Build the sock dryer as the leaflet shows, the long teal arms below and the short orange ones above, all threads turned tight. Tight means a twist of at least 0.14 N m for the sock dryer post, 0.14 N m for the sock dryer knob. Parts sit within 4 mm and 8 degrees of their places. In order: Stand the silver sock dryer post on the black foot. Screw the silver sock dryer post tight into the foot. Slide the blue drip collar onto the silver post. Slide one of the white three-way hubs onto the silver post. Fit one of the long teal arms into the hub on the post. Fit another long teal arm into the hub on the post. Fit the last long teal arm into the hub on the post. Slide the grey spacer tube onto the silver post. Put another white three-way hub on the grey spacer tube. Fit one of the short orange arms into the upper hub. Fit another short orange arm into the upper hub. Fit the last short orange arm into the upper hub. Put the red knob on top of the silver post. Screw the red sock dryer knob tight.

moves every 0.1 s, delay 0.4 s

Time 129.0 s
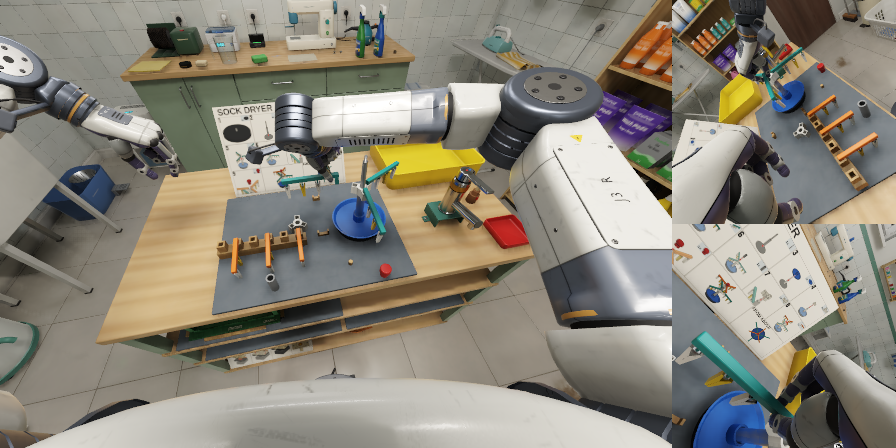C551 R500591366536593500500500600000t515536624i516556626m506545563r490543556l478542551e564537321 L405579350500600501402500480014t515474624i515432626m506457574r490460566l479461559e367555272

R501512501
R500503500
hold
hold
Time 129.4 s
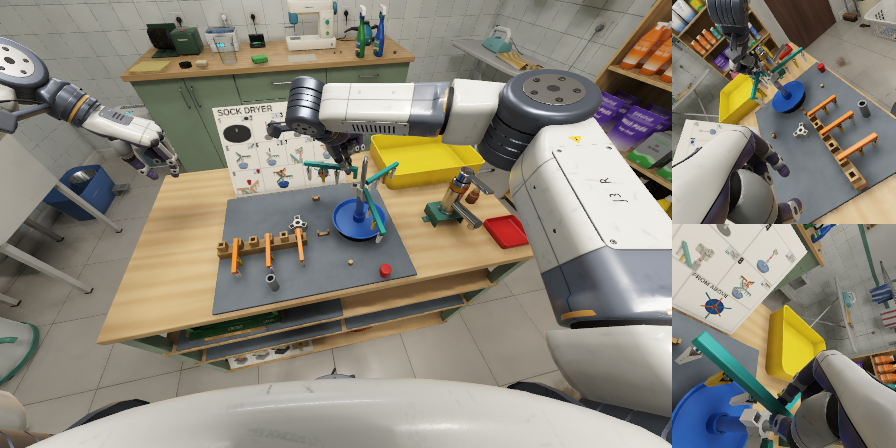C551 R509594370534594490529500596000t515536624i516556626m506545563r490543556l478542551e563539322 L405579350500600501402500480014t515474624i515432626m506457574r490460566l479461559e367555272

R500500500501500500500
R500502500502500500500
R499503499504500500500
R499504499505500501500
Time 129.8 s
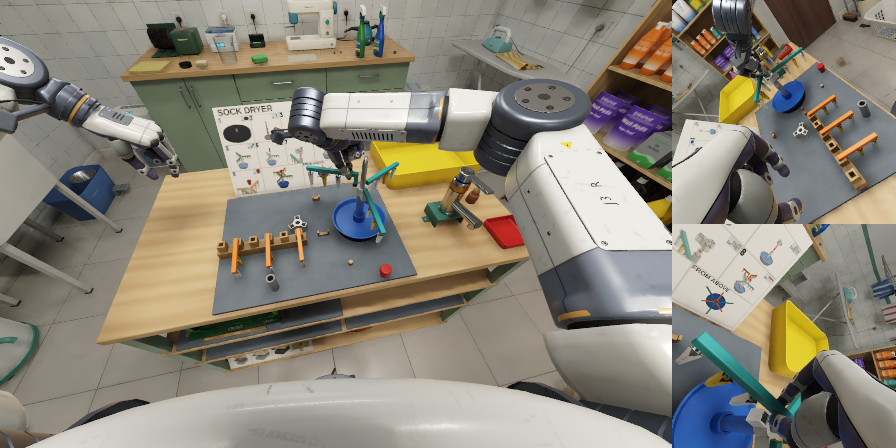C551 R509595370534593490529500596000t515536624i516556626m506545563r490543556l478542551e563540322 L405579350500600501402500480014t515474624i515432626m506457574r490460566l479461559e367555272

R499504499505500501500
R500504500503500500500
R500505500
R500505500
